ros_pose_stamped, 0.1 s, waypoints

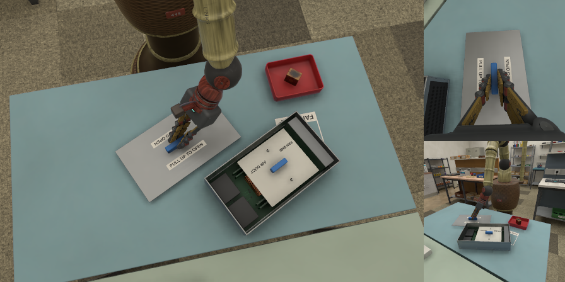R 597 -90 41, 18 -48 -86, -94 -35 -1, 16. Camera 873 -80 914, -27 8 -96, 28 96 1
pose: {position: {x: 0.5973, y: -0.0900, z: 0.0405}, orientation: {x: 0.790, y: -0.552, z: 0.221, w: 0.151}}
gripper: {position: 0.0155}

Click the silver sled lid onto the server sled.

pose: {position: {x: 0.5973, y: -0.0900, z: 0.0605}, orientation: {x: 0.793, y: -0.551, z: 0.215, w: 0.147}}
gripper: {position: 0.0003}
